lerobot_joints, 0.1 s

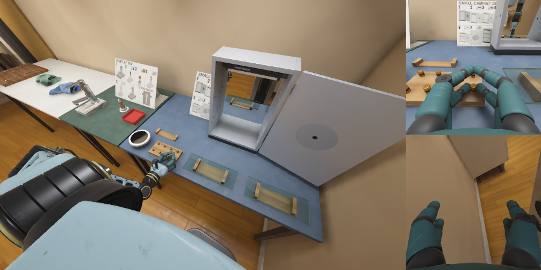R joints -9 5 -34 33 18 -87 -51, -76 -238 616, -89 -22 -40, -1 89 -46, 112, tips 19 -66 131, 19 66 131, -19 66 131, -19 -66 131. L joints -13 70 -60 102 100 66 56, 371 379 853, 98 8 -17, 8 -100 0, 0, tips 19 8 131, 19 -5 132, -19 -12 131, -19 12 131. Torso joints 782. Base. Camera 118 40 1479, 57 33 -76, 50 -87 0
{"right_j1.pos": -9.4, "right_j2.pos": 5.3, "right_j3.pos": -34.2, "right_j4.pos": 33.1, "right_j5.pos": 18.4, "right_j6.pos": -87.0, "right_j7.pos": -51.2, "right_grip.pos": 100, "right_thumb_x.pos": 18.6, "right_thumb_y.pos": -65.9, "right_thumb_z.pos": 131.2, "right_index_x.pos": 18.6, "right_index_y.pos": 65.7, "right_index_z.pos": 131.2, "right_middle_x.pos": -18.6, "right_middle_y.pos": 65.7, "right_middle_z.pos": 131.2, "right_ring_x.pos": -18.6, "right_ring_y.pos": -65.7, "right_ring_z.pos": 131.2, "left_j1.pos": -12.7, "left_j2.pos": 70.0, "left_j3.pos": -60.0, "left_j4.pos": 102.3, "left_j5.pos": 99.7, "left_j6.pos": 65.7, "left_j7.pos": 55.5, "left_grip.pos": 0, "left_thumb_x.pos": 18.8, "left_thumb_y.pos": 7.6, "left_thumb_z.pos": 131.4, "left_index_x.pos": 18.6, "left_index_y.pos": -4.6, "left_index_z.pos": 131.6, "left_middle_x.pos": -18.6, "left_middle_y.pos": -11.8, "left_middle_z.pos": 131.4, "left_ring_x.pos": -18.6, "left_ring_y.pos": 12.4, "left_ring_z.pos": 131.2, "t1.pos": 782.1, "forward.pos": 0.0, "left.pos": 0.0, "turn_left.pos": 0.0}

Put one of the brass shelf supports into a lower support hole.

{"right_j1.pos": -9.4, "right_j2.pos": 5.3, "right_j3.pos": -34.2, "right_j4.pos": 33.1, "right_j5.pos": 18.4, "right_j6.pos": -87.0, "right_j7.pos": -51.2, "right_grip.pos": 100, "right_thumb_x.pos": 18.6, "right_thumb_y.pos": -65.8, "right_thumb_z.pos": 131.2, "right_index_x.pos": 18.6, "right_index_y.pos": 65.7, "right_index_z.pos": 131.2, "right_middle_x.pos": -18.6, "right_middle_y.pos": 65.7, "right_middle_z.pos": 131.2, "right_ring_x.pos": -18.6, "right_ring_y.pos": -65.7, "right_ring_z.pos": 131.2, "left_j1.pos": -13.5, "left_j2.pos": 73.5, "left_j3.pos": -59.1, "left_j4.pos": 107.5, "left_j5.pos": 102.1, "left_j6.pos": 66.5, "left_j7.pos": 54.5, "left_grip.pos": 0, "left_thumb_x.pos": 18.8, "left_thumb_y.pos": 4.6, "left_thumb_z.pos": 129.4, "left_index_x.pos": 18.6, "left_index_y.pos": 1.4, "left_index_z.pos": 128.6, "left_middle_x.pos": -18.6, "left_middle_y.pos": -4.4, "left_middle_z.pos": 128.5, "left_ring_x.pos": -18.6, "left_ring_y.pos": 6.5, "left_ring_z.pos": 129.1, "t1.pos": 782.1, "forward.pos": 0.0, "left.pos": 0.0, "turn_left.pos": 0.0}
